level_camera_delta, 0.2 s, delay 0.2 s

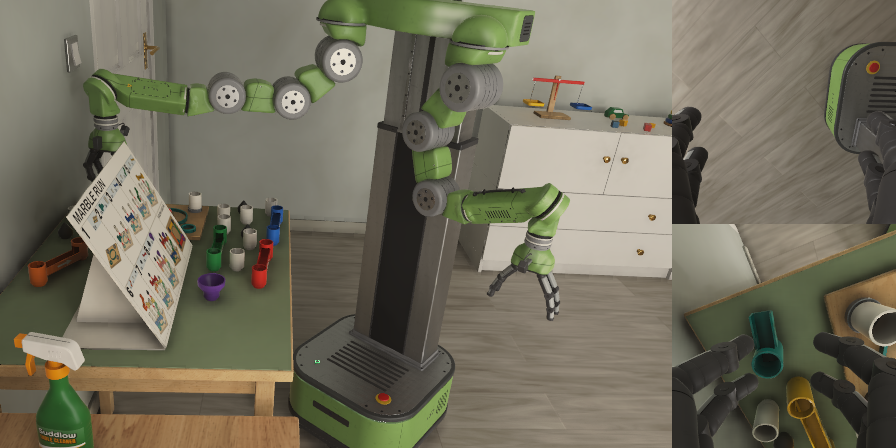R -557 604 1503, 1 100 0, 97 -1 -24, 46, tips 18 -31 146, 18 31 146, -18 30 146, -18 -31 146. L 517 708 1220, 0 100 0, -80 0 61, 126, tips 18 74 147, 18 -74 147, -18 -74 147, -18 74 147. Base. Camera 688, 4 41 91, 100 -9 0

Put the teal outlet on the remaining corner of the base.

R480503502500489501499t500500500i500500500m500500500r500500500 L500500500 B500500500
